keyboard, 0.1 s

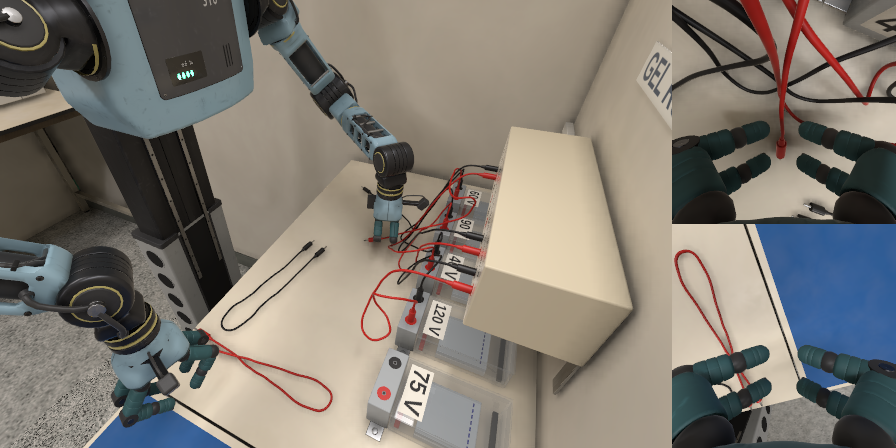R -234 493 226, 13 99 -6, -70 5 -71, 23, tips 19 -20 109, 19 20 109, -19 20 109, -19 -20 109. L 115 557 636, -1 100 0, -15 0 -99, 24, tips 19 20 109, 19 -20 109, -19 -20 109, -19 20 109. Base. Camera 580, -1 63 78, 100 2 0

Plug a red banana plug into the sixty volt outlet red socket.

-
